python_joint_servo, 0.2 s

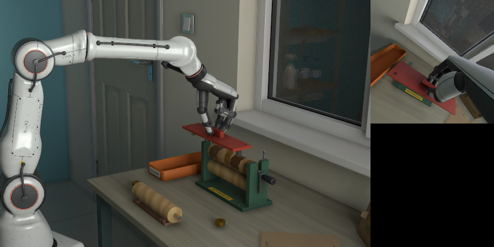R joints 32 2 94 -7 54 -27, 593 -278 994, 2 -2 -100, 93 -38 2, 10, tips 21 51 176, 34 83 178, 9 83 177, -14 60 79, -31 60 72. Torso joints 312. Base. Camera -836 -1188 1485, 78 56 -27, 58 -81 1
arm.servo_j([0.551, 0.038, 1.632, -0.118, 0.946, -0.474])
arm.gripper.move(0.010)
arm.move_thumb(0.021, 0.051, 0.176)
arm.move_index(0.034, 0.083, 0.178)
arm.move_middle(0.009, 0.083, 0.177)
arm.move_ring(-0.014, 0.060, 0.079)
arm.move_little(-0.031, 0.060, 0.072)
torso.move(0.312)
base.move(0.000, 0.000, 0.000)

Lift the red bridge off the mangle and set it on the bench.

arm.servo_j([0.553, -0.019, 1.804, -0.063, 0.821, -0.464])
arm.gripper.move(0.000)
arm.move_thumb(0.024, 0.081, 0.164)
arm.move_index(0.031, 0.069, 0.172)
arm.move_middle(0.008, 0.069, 0.171)
arm.move_little(-0.031, 0.060, 0.073)
